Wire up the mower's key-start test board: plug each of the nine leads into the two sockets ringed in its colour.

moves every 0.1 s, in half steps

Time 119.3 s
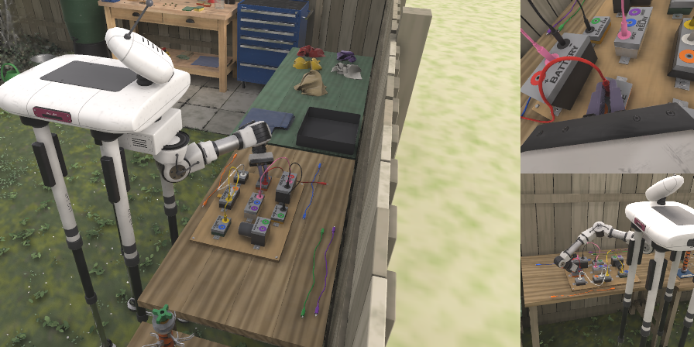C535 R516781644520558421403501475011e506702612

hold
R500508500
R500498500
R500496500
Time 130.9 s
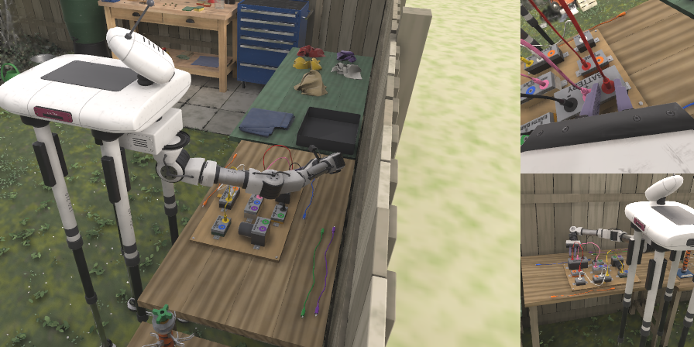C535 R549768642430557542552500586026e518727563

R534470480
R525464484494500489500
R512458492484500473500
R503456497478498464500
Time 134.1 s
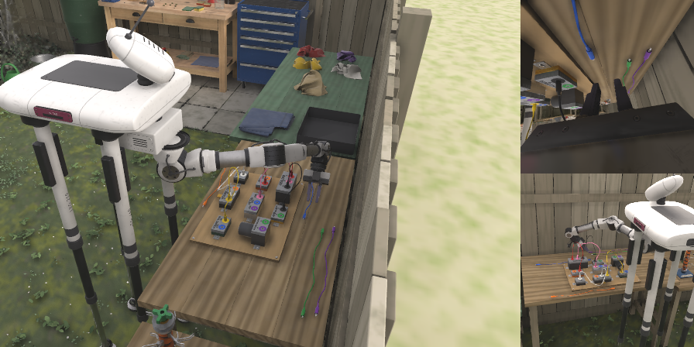C535 R565775598483573434597500475026e519703572

R469566502496506502500
R475556501e503524500
R482542502e500514500
R490524502
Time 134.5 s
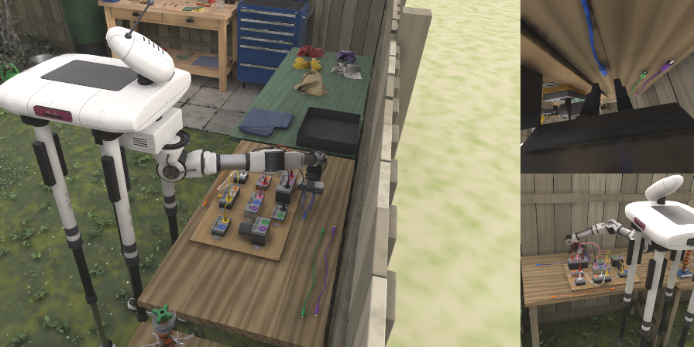C535 R560786598480571433596500472026e519709573

hold
hold
hold
R501514499
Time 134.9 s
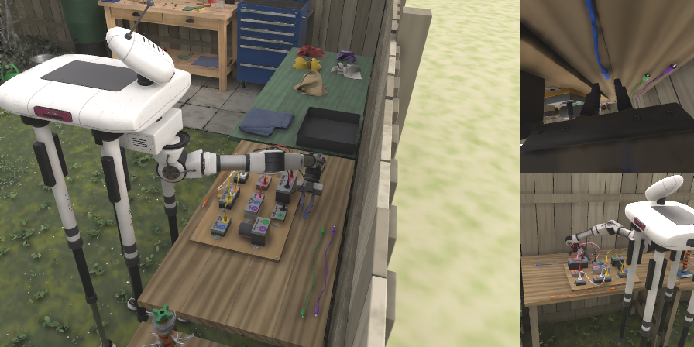C535 R560788598480571433596500472026e520709573

R501526499
R501530499
R501520499500500500475
hold
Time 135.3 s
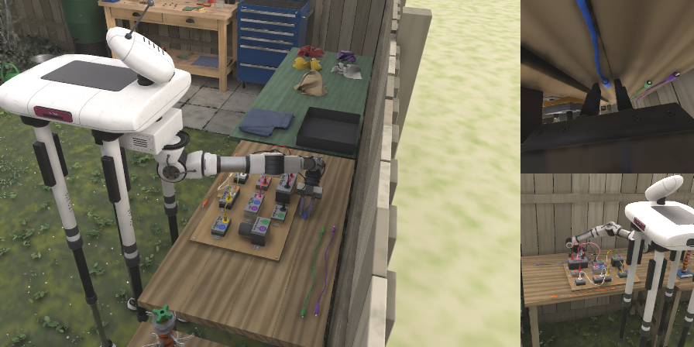C535 R560792598480571433596500472026e519713574

R500502500
hold
hold
hold
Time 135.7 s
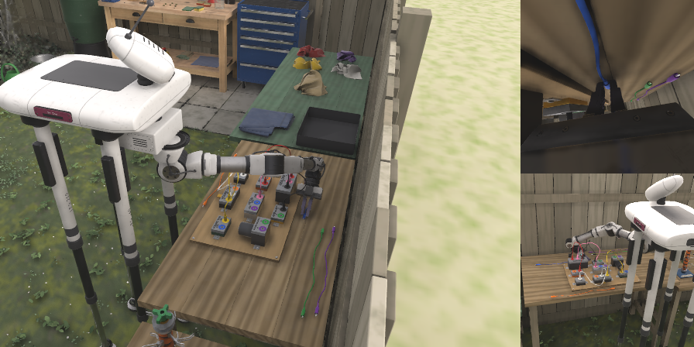C535 R560793598480571433596500472011e519713574

R500496500
R500480500
R500460500501500499500
R500434500508498497500e502446467
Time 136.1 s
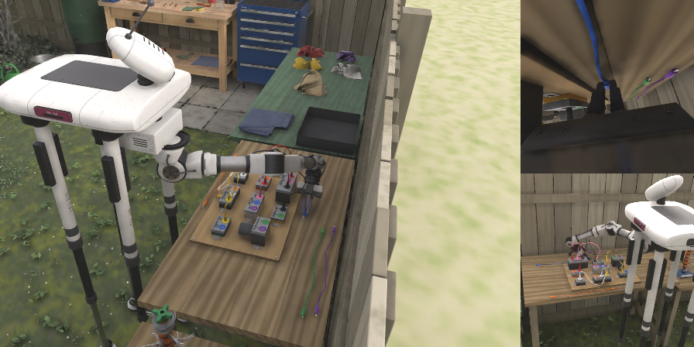C535 R560789598481572433596500472010e520711572

R500414500515498495500e502426456
R501394499518498495500e494408449
R500386497520498496500e484396451
R499380489520496496500e477394445
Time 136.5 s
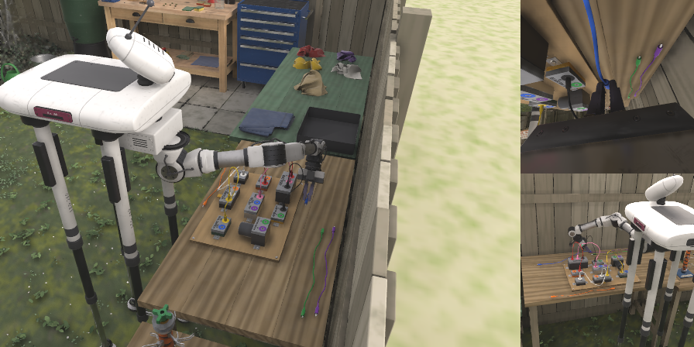C535 R560769598485580442597500474010e519693563

R497384476521496495500e472406432
R496398448521498495500
R496418421520498496500
R494448396520498496500
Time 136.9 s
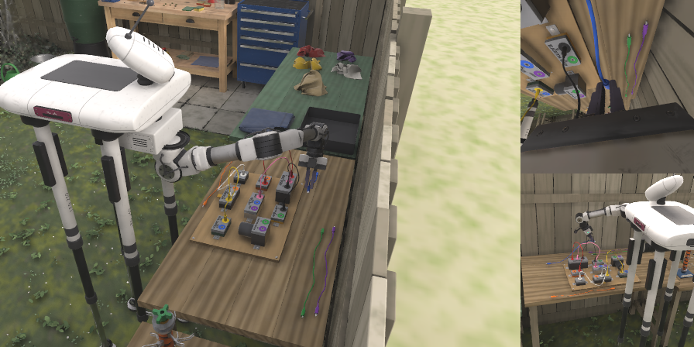C535 R559748588490588453597499477010e512676545

R493474384520496496500
R490490379520496496500e440494372
R490498379521496497500e436512373
R487500379522498496500e432536372
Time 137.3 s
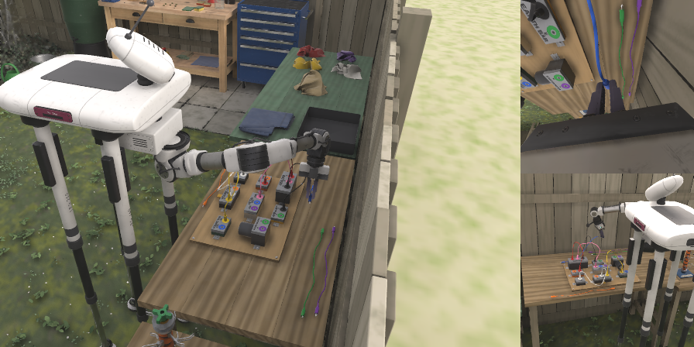C535 R558744564493594466598500480010e500673519

R486502378521498495500
R480500378520496496500
R476500380520496496500
R472500381520496496500e406514422
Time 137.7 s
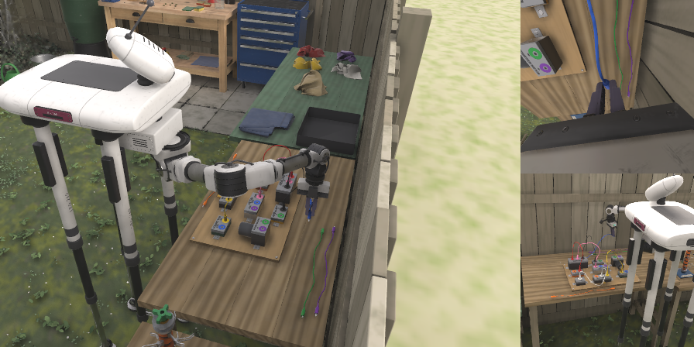C535 R555744539497598480598499482010e484679497

R471500383520496496500e407518430
R468500383520496496500e407522439
R465500383521498497500e411528447
R465500383521498497500e414532455
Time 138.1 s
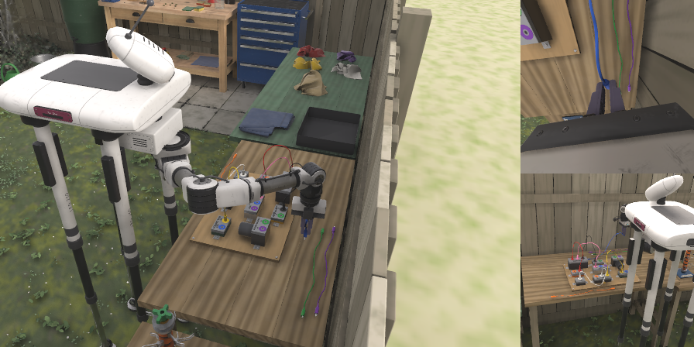C535 R549744515500600495599499484010e465684484

R465500383521496497500e423534463
R462500383520496496500e430534470
R457500395520496496500e433532475
R446500449520496499500e434526481
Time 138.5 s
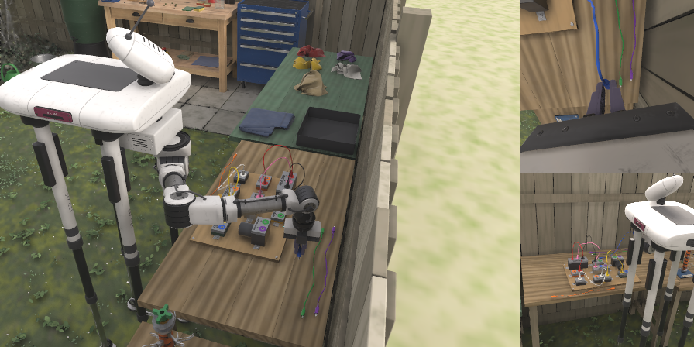C535 R543744494502600507599499487010e450691477

R437500513520496499500e435520485
R445500574520496499500e446518489
R459500606521498497500e461520492
R470500621523496499500e476520494
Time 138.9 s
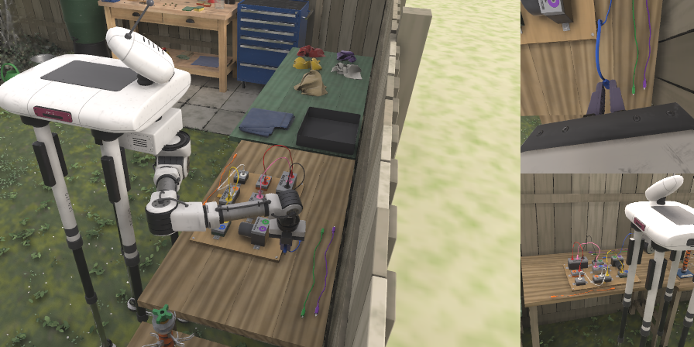C535 R531744501504597523599499489010e439695474

R471502622523496499500e483522495
R470500624523496499500e490520496
R470500624523496499500
R471500622523496499500
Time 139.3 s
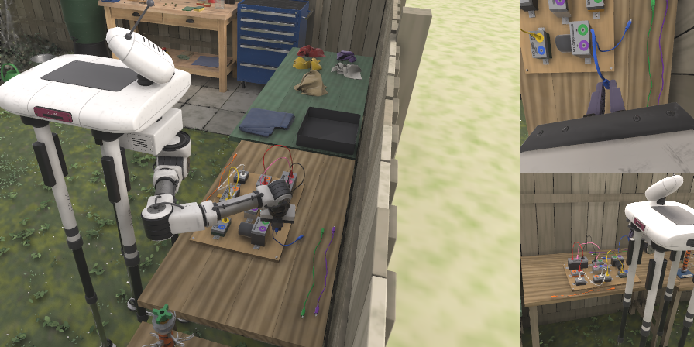C535 R524745525504593537600499492010e436699474

R471500622523498499500
R470500624523498499500e511528499
R469500622523496499500e516522501
R470500621523496499500
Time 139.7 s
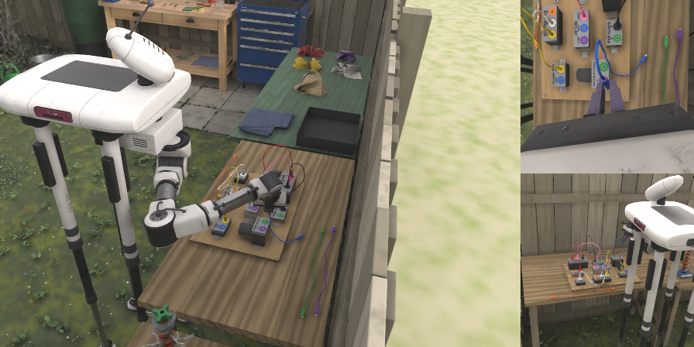C535 R518745550503586551600499494010e438704473

R470500621523496499500
R470502621523496499500e536518505
R471508619521496500500e540512503
R474526608521496500500
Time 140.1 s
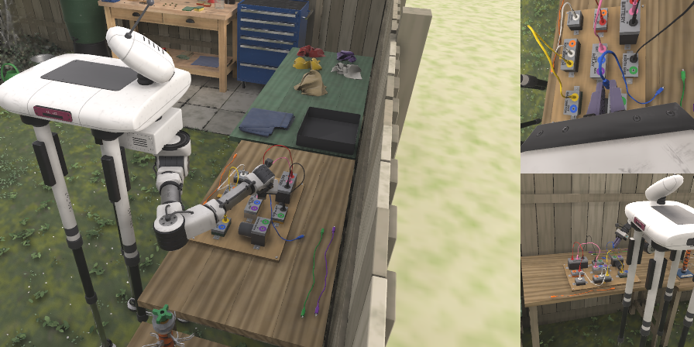C535 R511745574502577563600500497010e445708474

R479550596520496499500e540550509
R489574581514498499500e544542510
R497590572
R501582562
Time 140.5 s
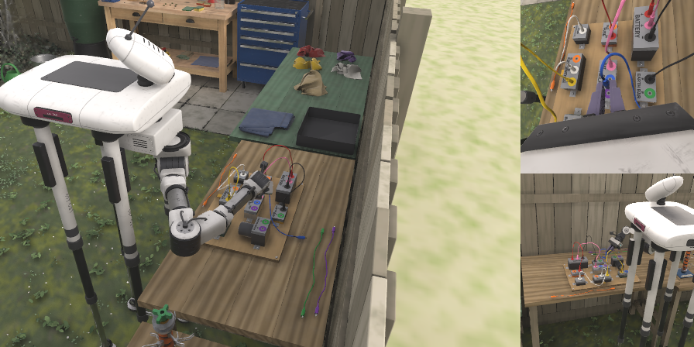C535 R508759592501571571600500499010e455716477

R502562552
R501544538
R502530528
R501516514
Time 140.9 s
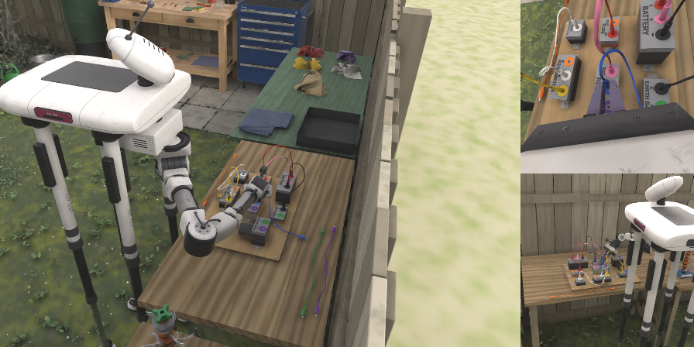C535 R508769601501571570600500499010e464720480

hold
R500500500
hold
hold
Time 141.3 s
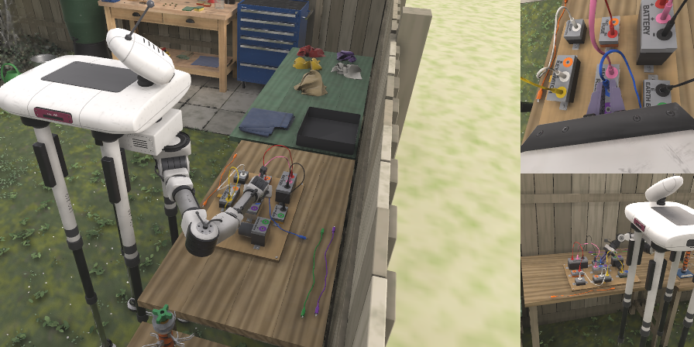C535 R509770601501571570600500498010e465720481

R499512499
R497522497
R500524497
R501518499499500499500
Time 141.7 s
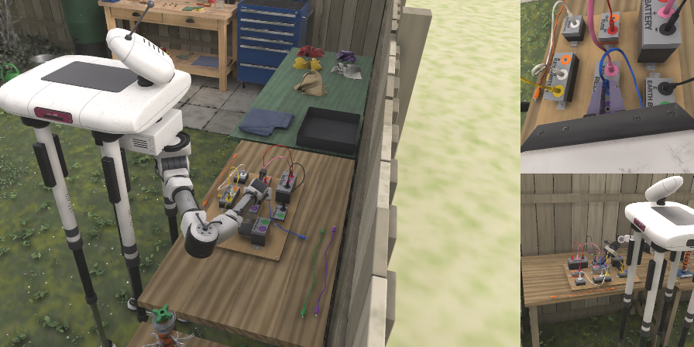C535 R508773601501571570600500498010e464722481

R500514500
R500514500
R500520503
R500526503
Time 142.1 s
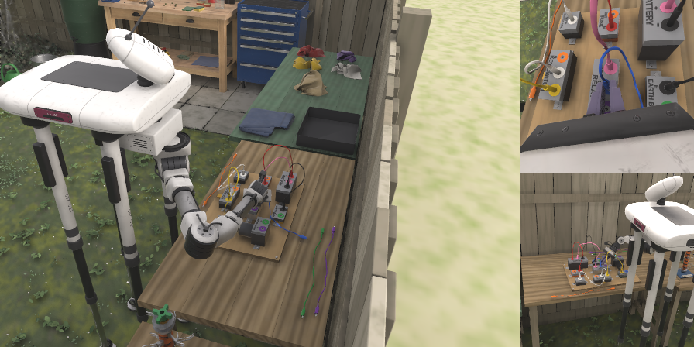C535 R508776601502571570600499498010e464723481

R500530503
R500532500
hold
hold
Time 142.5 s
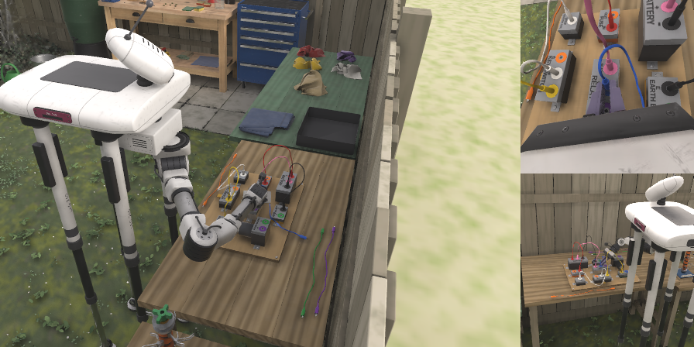C535 R508777602502569572600498498010e463725481

hold
hold
hold
hold
